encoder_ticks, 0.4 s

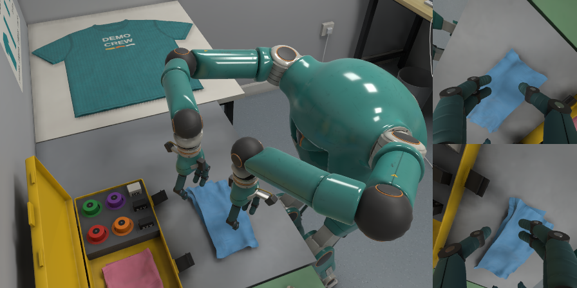R joints 124 49 -73 95 -81 94 48, 519 -46 857, 0 1 -100, -90 -44 0, 46, tips 0 -32 145, 12 31 147, -12 31 147. L joints 143 64 -98 117 -70 76 104, 447 103 856, 0 0 -100, 89 45 0, 46, tips 0 32 146, 12 -30 146, -12 -31 147. Torso joints 313. Base. Camera 789 584 1689, -35 -63 -70, -88 48 0
3462,2608,1215,3127,1124,3115,2593,46,0,-32,145,12,31,147,-12,31,147,3673,2778,935,3377,1251,2918,3234,46,0,32,146,12,-30,146,-12,-31,147,313,0,0,2048

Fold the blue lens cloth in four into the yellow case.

3460,2570,1223,3093,1114,3117,2422,46,0,-32,146,12,31,147,-12,31,147,3690,2750,929,3403,1254,2893,3456,46,0,32,146,12,-31,146,-12,-31,146,313,0,0,2048
